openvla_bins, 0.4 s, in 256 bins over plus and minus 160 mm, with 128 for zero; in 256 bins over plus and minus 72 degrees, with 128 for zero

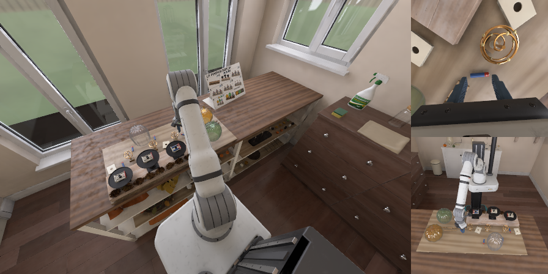R -162 -39 1012, 0 66 76, -95 -24 21, 50. Base. Head -40 49. Camera 791, 0 -66 -76

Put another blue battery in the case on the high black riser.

127 138 140 129 128 128 117 128 128 128 128 128
